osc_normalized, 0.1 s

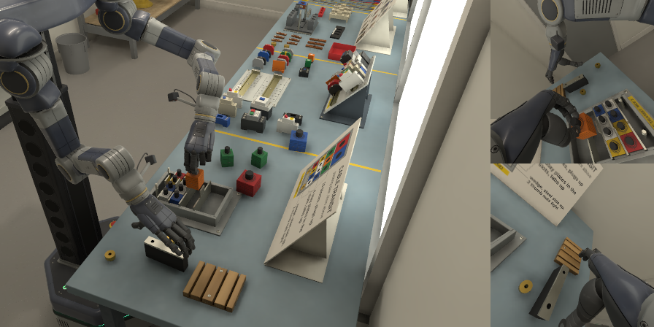R 480 -314 97, -1 -9 -100, 100 -10 0, 96, tips 15 -36 106, 21 130 107, 4 130 108, -12 131 105, -31 124 85. L 463 -75 151, 0 -3 -100, -13 99 -3, 10, tips 15 -34 124, 24 -60 125, 6 -59 125, -10 -43 56, -22 -42 51. Base. Camera 877 -953 960, -22 74 -63, 95 32 5

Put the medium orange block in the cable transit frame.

[0.000, 0.000, 0.000, 0.000, 0.000, 0.000, -1.00, 0.000, 0.000, 0.000, 0.000, 0.000, 0.000, 0.000, 0.000, 0.000, 0.000, 0.000, 0.000, 0.000, 0.000, 0.000, -0.001, 0.003, -0.032, 0.000, 0.000, 0.000, 1.00, 0.000, 0.000, 0.000, 0.000, 0.000, 0.000, 0.000, 0.000, 0.000, 0.000, 0.000, 0.000, 0.000, 0.000, 0.000, 0.000, 0.000, 0.000]
